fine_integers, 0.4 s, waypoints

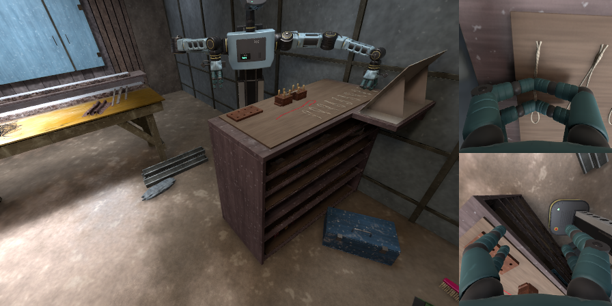R 398 -215 1028, 0 0 -100, -100 0 0, 89, tips 18 -53 131, 19 53 131, -19 53 131, -19 -53 131. L 302 735 884, 0 0 -100, 61 -79 0, 0, tips 19 3 110, 19 -7 110, -19 -5 110, -19 5 110. Base. Camera 1682 -66 1403, -82 -8 -57, -4 100 -8
39811,-21505,102833,22252,-22163,-2,8937,1838,-5275,13134,1857,5282,13136,-1857,5280,13144,-1857,-5279,13095,30179,73544,88434,29713,10128,61,0,1857,274,10987,1857,-657,10986,-1857,-471,10982,-1857,464,10983,0,0,0

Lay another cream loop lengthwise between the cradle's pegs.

39881,-21377,102840,22251,-22161,-3,8951,1842,-5263,13126,1857,5262,13125,-1857,5319,13137,-1857,-5329,13144,30344,73103,91377,29659,10245,6,9,1857,-1220,9530,1857,1482,8721,-1857,1650,8714,-1857,-1657,8716,6,-1,-2
